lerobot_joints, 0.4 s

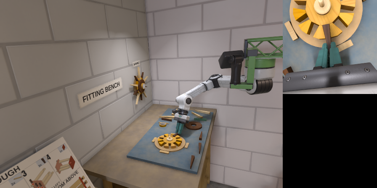R joints 55 83 -108 105 -89 49 -27, 774 84 53, 13 45 -89, 95 -30 -1, 8. Torso joints 447. Base. Camera 442 1172 679, 46 -84 -28, -89 -46 -9
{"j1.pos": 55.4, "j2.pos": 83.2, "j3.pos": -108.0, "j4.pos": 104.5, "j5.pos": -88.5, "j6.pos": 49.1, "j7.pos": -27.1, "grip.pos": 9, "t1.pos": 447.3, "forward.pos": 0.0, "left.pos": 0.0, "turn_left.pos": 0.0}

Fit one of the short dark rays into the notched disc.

{"j1.pos": 55.4, "j2.pos": 82.7, "j3.pos": -108.5, "j4.pos": 104.3, "j5.pos": -89.0, "j6.pos": 48.7, "j7.pos": -27.2, "grip.pos": 31, "t1.pos": 447.3, "forward.pos": 0.1, "left.pos": -0.1, "turn_left.pos": 0.0}
